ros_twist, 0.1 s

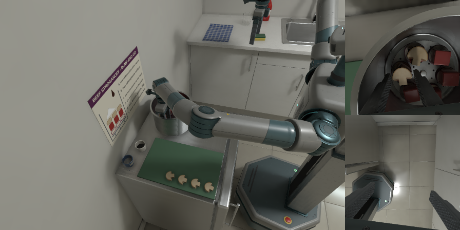R 450 -355 343, 0 0 -100, 0 -100 0, 128. L 747 240 69, 0 0 -100, 17 -98 0, 52. Base. Camera 283 869 939, 38 -57 -73, -88 -47 -9

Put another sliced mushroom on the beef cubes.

right_twist: {linear: {x: 0.000, y: 0.000, z: 0.000}, angular: {x: 0.00, y: 0.00, z: 0.00}}
right_gripper: {position: 0.128}
left_twist: {linear: {x: 0.000, y: -0.011, z: 0.113}, angular: {x: 0.00, y: 0.00, z: 0.00}}
left_gripper: {position: 0.052}
cmd_vel: {linear: {x: 0.000, y: 0.000}, angular: {z: 0.00}}
